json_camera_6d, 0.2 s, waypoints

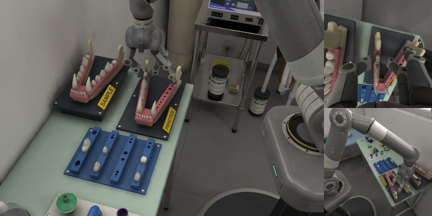R -54 -120 1068, 0 71 71, 100 6 -7, 9, tips 0 -18 176, 30 80 184, 0 14 178, -30 94 177. Base. Camera 746, 5 -72 -70
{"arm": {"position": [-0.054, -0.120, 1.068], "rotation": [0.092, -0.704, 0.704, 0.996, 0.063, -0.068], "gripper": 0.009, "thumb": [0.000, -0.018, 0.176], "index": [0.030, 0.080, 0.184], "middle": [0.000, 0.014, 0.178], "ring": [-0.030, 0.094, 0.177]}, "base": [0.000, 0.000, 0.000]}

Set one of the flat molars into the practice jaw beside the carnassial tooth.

{"arm": {"position": [-0.055, -0.114, 1.075], "rotation": [0.092, -0.705, 0.703, 0.996, 0.063, -0.067], "gripper": 0.000, "thumb": [0.000, -0.010, 0.172], "index": [0.030, 0.080, 0.184], "middle": [0.000, 0.001, 0.173], "ring": [-0.030, 0.095, 0.176]}, "base": [0.000, 0.000, 0.000]}
